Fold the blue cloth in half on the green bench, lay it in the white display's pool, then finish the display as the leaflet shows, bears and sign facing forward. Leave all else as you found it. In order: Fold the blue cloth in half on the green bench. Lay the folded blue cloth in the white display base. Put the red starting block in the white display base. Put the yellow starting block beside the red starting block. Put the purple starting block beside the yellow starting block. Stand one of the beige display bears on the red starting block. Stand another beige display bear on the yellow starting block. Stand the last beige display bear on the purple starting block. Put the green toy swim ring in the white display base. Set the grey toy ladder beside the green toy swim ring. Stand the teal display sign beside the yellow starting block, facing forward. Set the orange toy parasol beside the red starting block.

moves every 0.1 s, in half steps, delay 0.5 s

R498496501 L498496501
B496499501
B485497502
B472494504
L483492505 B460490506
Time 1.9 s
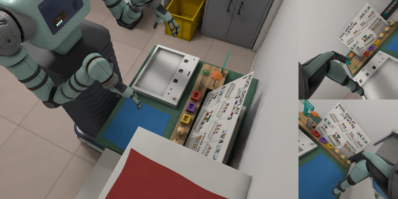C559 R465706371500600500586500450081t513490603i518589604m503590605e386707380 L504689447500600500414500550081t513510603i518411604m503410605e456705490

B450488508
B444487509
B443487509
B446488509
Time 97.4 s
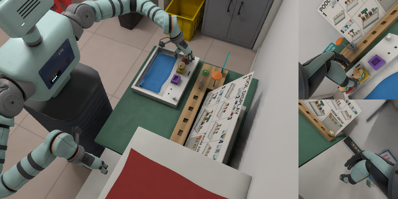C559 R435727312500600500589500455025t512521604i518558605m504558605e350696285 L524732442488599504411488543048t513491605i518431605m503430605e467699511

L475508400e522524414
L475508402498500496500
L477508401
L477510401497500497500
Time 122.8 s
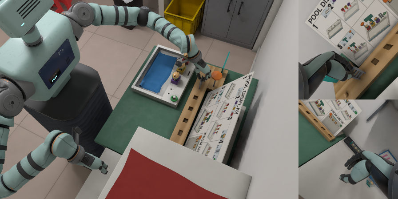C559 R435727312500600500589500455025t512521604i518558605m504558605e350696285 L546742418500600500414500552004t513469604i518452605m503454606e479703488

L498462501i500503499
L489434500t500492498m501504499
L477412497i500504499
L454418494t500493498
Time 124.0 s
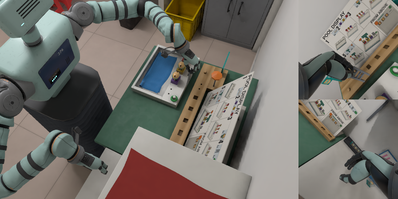C559 R435727312500600500589500455025t512521604i518558605m504558605e350696285 L529722415503600499414503552001t513468605i518454605m504455606e479694494

L477522497
L494512501
hold
L498500501
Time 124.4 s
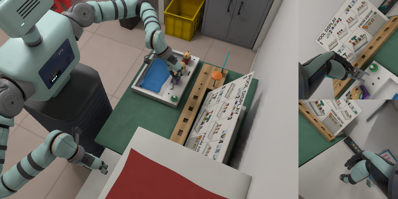C559 R435727312500600500589500455025t512521604i518558605m504558605e350696285 L514727413504600498415504552001t513468605i518454605m504455606e477697498

hold
hold
hold
hold
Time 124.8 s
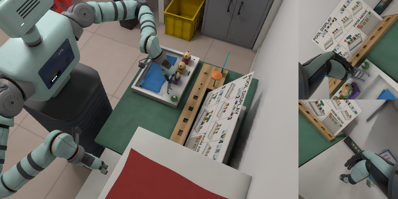C559 R435727312500600500589500455025t512521604i518558605m504558605e350696285 L507733411504600498415504552001t513468605i518454605m504455606e475700498

hold
L498498501500506496500
L498500501501510491500
L498500501501508493500
L499500503502504495500
hold
Lt501493498i499504498m500505497
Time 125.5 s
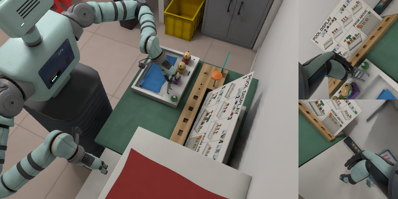C559 R435727312500600500589500455025t512521604i518558605m504558605e350696285 L507733411504600498415504552001t513468605i518454605m504455606e475700498

hold
hold
hold
L498500501
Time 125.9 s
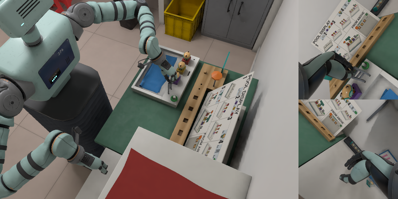C559 R435727312500600500589500455025t512521604i518558605m504558605e350696285 L508733411508600499418508557001t513468605i518454605m504455606e475701499

L498504501
L498506501
L498506501
hold
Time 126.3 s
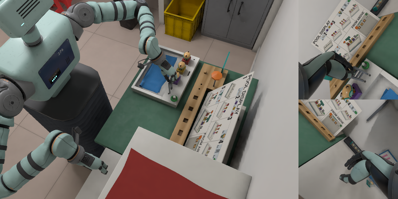C559 R435727312500600500589500455025t512521604i518558605m504558605e350696285 L508734411509600499418508557001t514468605i518454605m504456605e475701499

Lt499493498m500503499
hold
hold
hold
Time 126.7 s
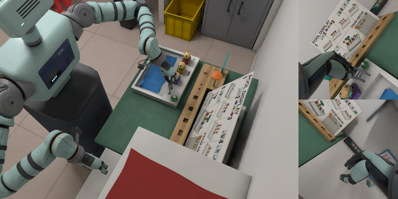C559 R435727312500600500589500455025t512521604i518558605m504558605e350696285 L508735411509600499418508557001t514468605i517454605m504456605e474702499

L498496501
L498492501
L498490501
L498488501
hold
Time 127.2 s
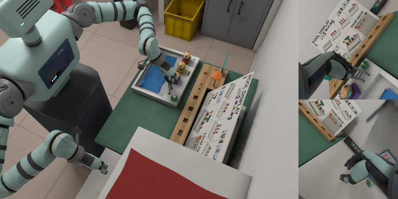C559 R435727312500600500589500455025t512521604i518558605m504558605e350696285 L508735411509600499418508557001t513468605i517454605m504457605e474702499

hold
hold
hold
hold
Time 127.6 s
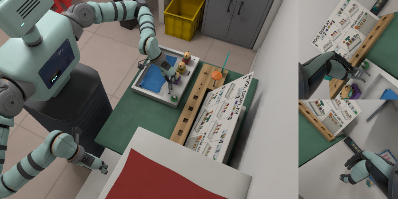C559 R435727312500600500589500455025t512521604i518558605m504558605e350696285 L508734411509600499418508557001t513469605i517454605m503456606e475701499

L498498501504506505500
L500498500506510508500
L501496502506508508500
L501496502502506506500
L498496501501504502500
hold
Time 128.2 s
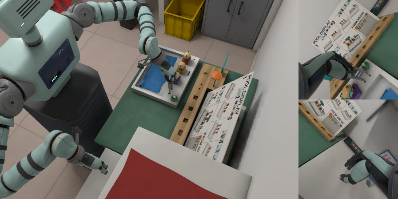C559 R435727312500600500589500455025t512521604i518558605m504558605e350696285 L508733411509600499418508557001t513469605i517454605m503456606e475701499

hold
hold
hold
L499502503
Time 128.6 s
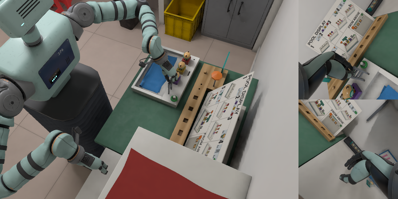C559 R435727312500600500589500455025t512521604i518558605m504558605e350696285 L508734411503600502422501562001t513469605i517454605m503456606e476699498

L499506503
L498506501
L498506501
hold
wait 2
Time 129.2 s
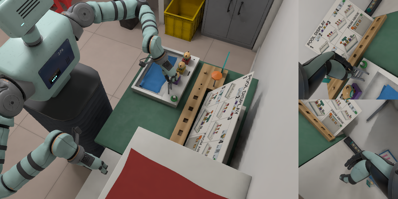C559 R435727312500600500589500455025t512521604i518558605m504558605e350696285 L508734411503600503422501563001t513469605i517454605m503456606e476699498

hold
hold
L498504501t498492497i500503499
L498512501
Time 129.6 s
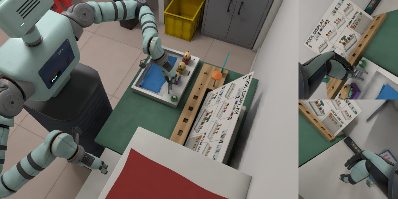C559 R435727312500600500589500455025t512521604i518558605m504558605e350696285 L508736411503600503422501563001t513469605i517454605m503456606e475700498

L498514501
L499512503
L499506503
hold
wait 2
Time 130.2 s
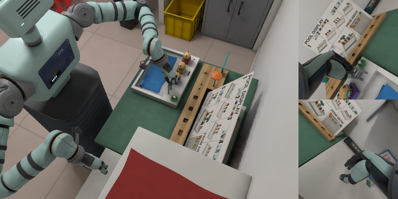C559 R435727312500600500589500455025t512521604i518558605m504558605e350696285 L508738411503600503422501563001t513468605i518454605m503456606e475701498

hold
Lt500496499i500502500m500502499
Lt500501500i500501500m500501500
Li500499500m500499500
Lt500502500i500498500m500498500
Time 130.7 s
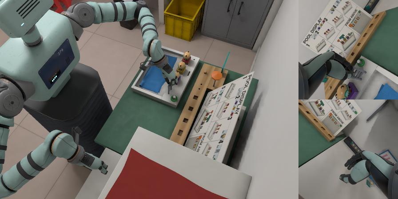C559 R435727312500600500589500455025t512521604i518558605m504558605e350696285 L508739411503600503422501563001t513468604i518453605m503456606e474702498

Lt500502500i500497500m500497500
Lt500503500i500497500m500497500
Lt500506500i500493500m500491500
Li500495500
Lt500503500
hold
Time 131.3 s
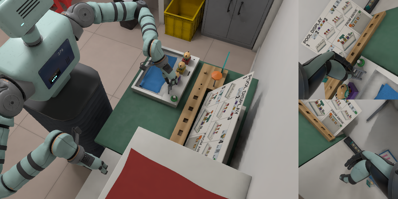C559 R435727312500600500589500455025t512521604i518558605m504558605e350696285 L508739411503600503422501563004t513470605i518452605m503455606e474702498

hold
Lm500500499
L498486501
L498466501
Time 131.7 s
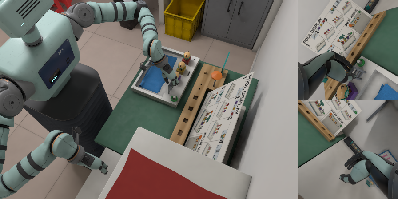C559 R435727312500600500589500455025t512521604i518558605m504558605e350696285 L508739411503600503422501563016t513475605i518446605m503447606e474702498

L503444503
L514422507501498502500
L537424515501496502500
L563446525498496501500
L581470533498494501500
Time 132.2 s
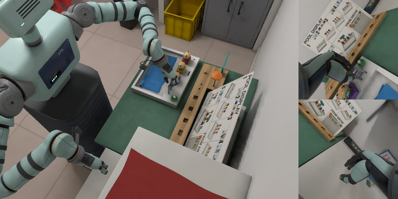C559 R435727312500600500589500455025t512521604i518558605m504558605e350696285 L508737411503600503422501563018t513476605i518446605m503446605e475702498

L588486534498492501500
L591494535500492500500
L591494535499492498500
L590494533499492498500
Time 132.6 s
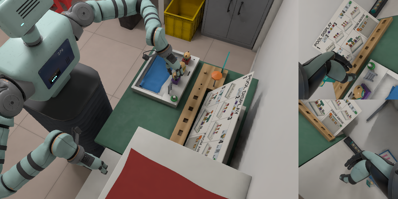C559 R435727312500600500589500455025t512521604i518558605m504558605e350696285 L514723414503600503421500561018t513476605i518446605m503446605e478693498

L590496533500492500500
L591496535499492498500
L590496533499492498500
L590498533499492498500
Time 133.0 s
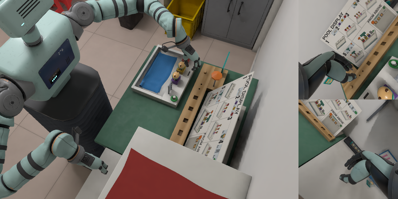C559 R435727312500600500589500455025t512521604i518558605m504558605e350696285 L534720421501600502418500557018t513476605i518446605m503446605e478691498

L590500533499492498500
L578508530499494498500
L554520520501494497500
L529524512
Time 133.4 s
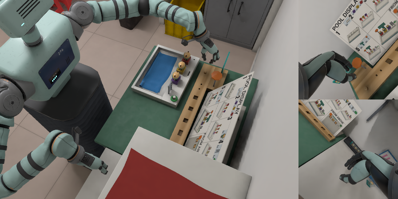C559 R435727312500600500589500455025t512521604i518558605m504558605e350696285 L554720429500600501415499552018t513476605i518446605m503445605e481690492

L509518507
L501510502
L498504501
hold
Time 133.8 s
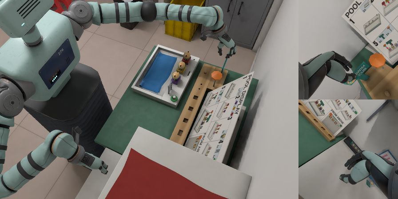C559 R435727312500600500589500455025t512521604i518558605m504558605e350696285 L573721436499600499412499548018t513476605i518446605m503445605e486687478

L496498502500500500500
hold
hold
hold
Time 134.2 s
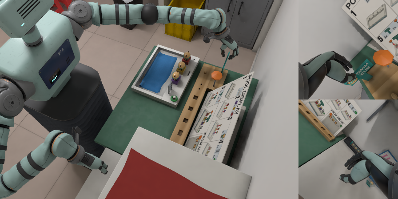C559 R435727312500600500589500455025t512521604i518558605m504558605e350696285 L576725437500600500412500547018t513476605i518446605m503445605e487687473

hold
L494496501
hold
L496496502
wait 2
L497508499
L497522499
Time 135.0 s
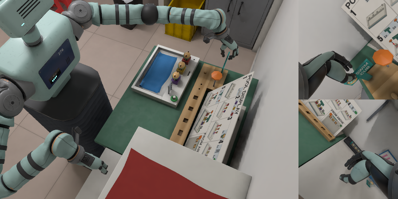C559 R435727312500600500589500455025t512521604i518558605m504558605e350696285 L576725437500600500412500547018t513476605i518446605m503445605e487687473

L497528499
L496528502
L496522502
L496514502
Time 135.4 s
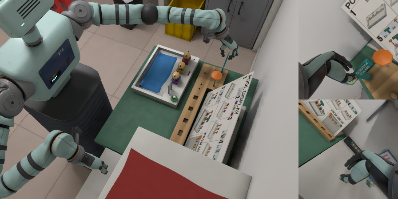C559 R435727312500600500589500455025t512521604i518558605m504558605e350696285 L576725437500600500412500547018t513476605i518446605m503445605e487687473

L496506500
hold
L496496502
hold
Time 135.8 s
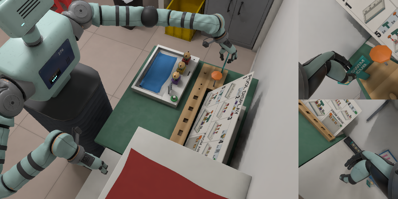C559 R435727312500600500589500455025t512521604i518558605m504558605e350696285 L576732436500600500412500547018t513476605i518446605m503445605e487690472

Lt500496500i500503500m500502500
Lt500494500i500505500m500504500
Li500505500m500504500
Lt500494500i500505500m500504500
Lt500494500i500506500m500504500
Lt500495500i500506500m500504500
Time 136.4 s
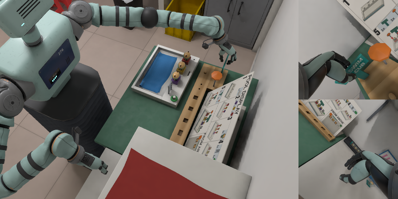C559 R435727312500600500589500455025t512521604i518558605m504558605e350696285 L576734436500600500412500547018t513476605i518446605m503445605e486691472

Lt500499499i500501499m500505500
Li500500499m500505500
Lt500496499i500503499m501500500
Lt500491498i500507499m500500499
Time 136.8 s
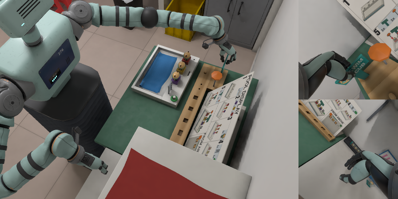C559 R435727312500600500589500455025t512521604i518558605m504558605e350696285 L576734436500600500412500547009t513471605i518450605m503449605e486691472

Lt501487497i499509498m500501499
Lm500502498
L496494502
L496474502m500503499
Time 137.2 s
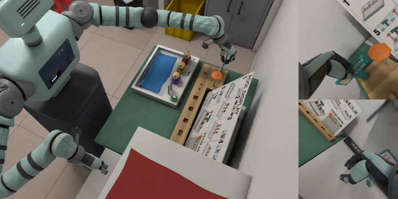C559 R435727312500600500589500455025t512521604i518558605m504558605e350696285 L576734436500600500412500547004t513469605i518453606m503454606e486691472

L496448500
L483424501
L466414502
L435440506
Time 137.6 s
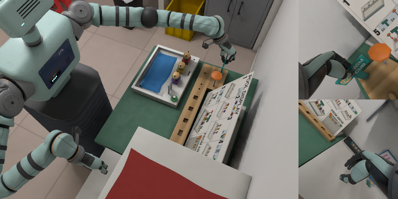C559 R435727312500600500589500455025t512521604i518558605m504558605e350696285 L576734436500600500412500547002t513468605i518453606m503453605e486691472

L405476508498502501500
L392494507
L391498505499502503500
L391498505
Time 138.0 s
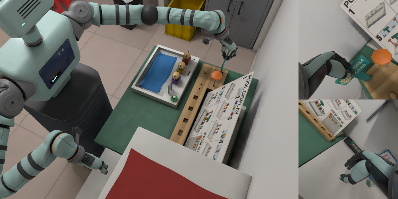C559 R436727312500600500589500455025t512521604i518558605m504558605e350696285 L575724436500600500412500547002t513467605i518453606m503453605e487688475

L395502504500504504500
L421522503
L453540503
L479536502
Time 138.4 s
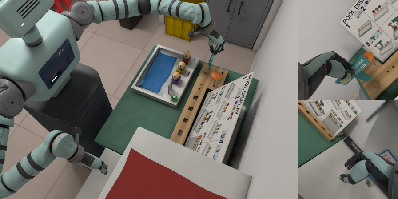C559 R435727312500600500589500455025t512521604i518558605m504558605e350696285 L557717437501600500412501547002t512467605i518454606m503453606e480690494

L494522501
L497508499
hold
L496496502
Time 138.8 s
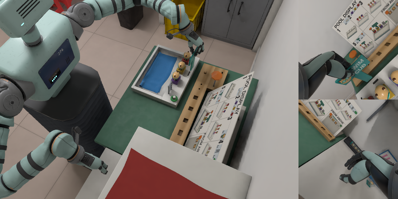C559 R435727312500600500589500455025t512521604i518558605m504558605e350696285 L536719438501600500413501549002t512467605i518454606m503453606e472688509

hold
hold
hold
hold
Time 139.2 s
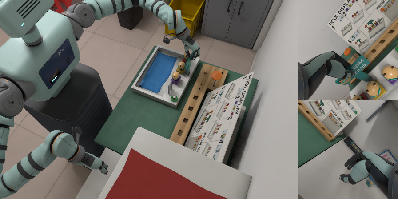C559 R436727312500600500589500455025t512521604i518558605m504558605e350696285 L534725438500600500413500549002t512467605i518454606m503453606e471690510

hold
Lt502490496i499509496
hold
L500496500
hold
L497498499
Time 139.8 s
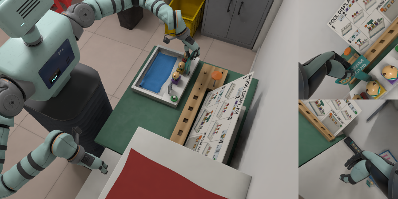C559 R435727312500600500589500455025t512521604i518558605m504558605e350696285 L533725438499600500413499549002t512467605i518454606m503453606e471690510

hold
hold
L498498501500496496500
L500500500501494493500
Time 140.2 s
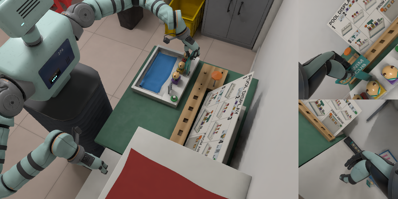C559 R435727312500600500589500455025t512521604i518558605m504558605e350696285 L534725438499600500413500549002t512468605i517454606m503453605e471690510

L500500500500494496500
L498498501501494497500
L498498501
hold
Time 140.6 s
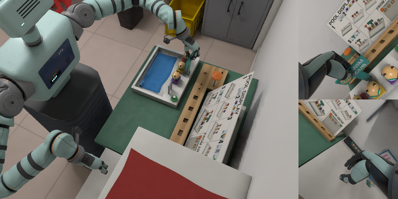C559 R435727312500600500589500455025t512521604i518558605m504558605e350696285 L534725438499600500413500549002t512468605i517454606m503453605e471690510

hold
hold
hold
L498500501
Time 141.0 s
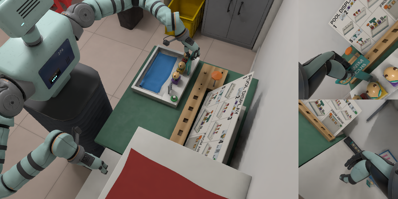C559 R435727312500600500589500455025t512521604i518558605m504558605e350696285 L534726438503600501411502545002t512468605i517454606m503453605e471691510

L499504503t502490497i500508497
L499506503
L498506501
hold
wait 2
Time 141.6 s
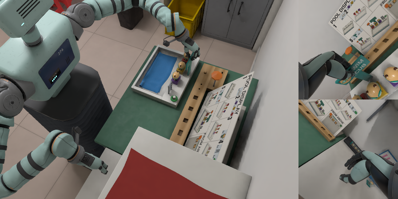C559 R435727312500600500589500455025t512521604i518558605m504558605e350696285 L534726438503600501411502545002t512468605i517454606m503453605e471691510

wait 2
L498506501
L498512501
L498514501
L498512501
hold
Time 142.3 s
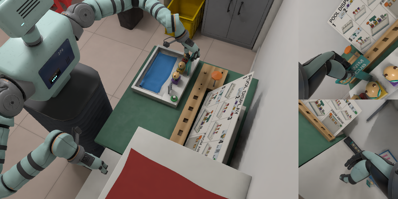C559 R435727312500600500589500455025t512521604i518558605m504558605e350696285 L534728438503600501411502545002t513468605i517454606m503453605e471692510

hold
hold
hold
hold
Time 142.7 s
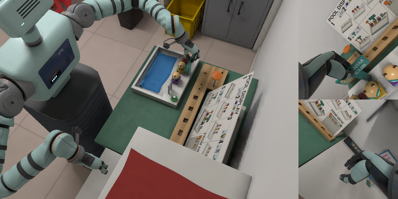C559 R435727312500600500589500455025t512521604i518558605m504558605e350696285 L534730438503600501411502545002t513468605i517454606m503453605e470693509

Lt501495499i500504499m500501499
Lt500501500i500501500m500501500
Li500499500m500499500
L498498501t500502500i500498500m500498500
Lt500502500i500497500m500497500
Lt500502500i500497500m500496500
Lt500507499i500492499m500492500
Lt500512499i500487499m500487500
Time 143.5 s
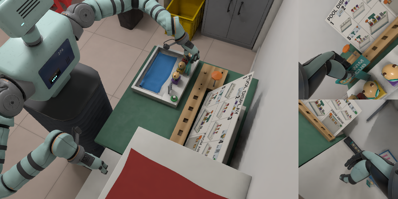C559 R435727312500600500589500455025t512521604i518558605m504558605e350696285 L534731438503600501411502545004t512470605i518454606m503453605e470694509

Lt501516500i500483500m500484500
Lt500518500i500482500m500482500
Lt500516500i500484500m500485500
hold
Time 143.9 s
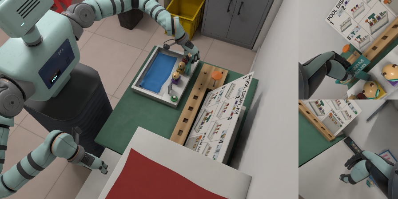C559 R435727312500600500589500455025t512521604i518558605m504558605e350696285 L534731438503600501411502545009t512472605i518451606m503450605e470694509

hold
hold
hold
hold
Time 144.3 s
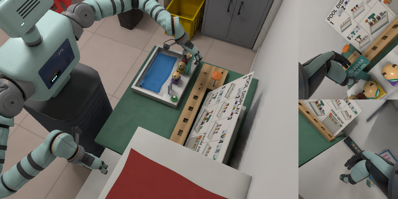C559 R435727312500600500589500455025t512521604i518558605m504558605e350696285 L534731438503600501411502545044t513489605i518432606m503431606e470694509

L496484502
L496464502
L499438498
L501414497500502500500
L516422487500508500500
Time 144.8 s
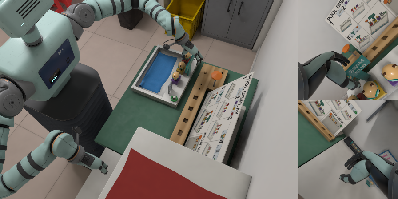C559 R435727312500600500589500455025t512521604i518558605m504558605e350696285 L534731438503600501411502545059t512497605i518425605m503425605e470694509

L542452471500516500500
L560488457499524503500
L569518449499528503500
L575532446498528501500
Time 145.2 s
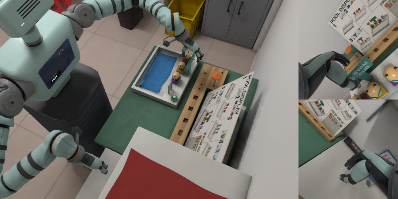C559 R435727312500600500589500455025t512521604i518558605m504558605e350696285 L534724438503600501411502545060t512497605i518425605m503424605e471690510

L575534446500530500500
L563536454499526498500
L540540467499518498500
L521536482501510497500
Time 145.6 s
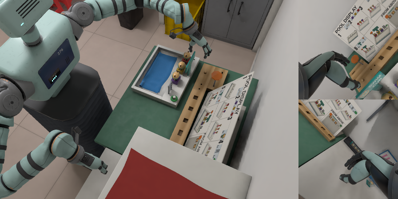C559 R435727312500600500589500455025t512521604i518558605m504558605e350696285 L543714432502600500417501555060t512497605i518425605m503424605e477688500

L508526494
L501514502
L499504503
hold
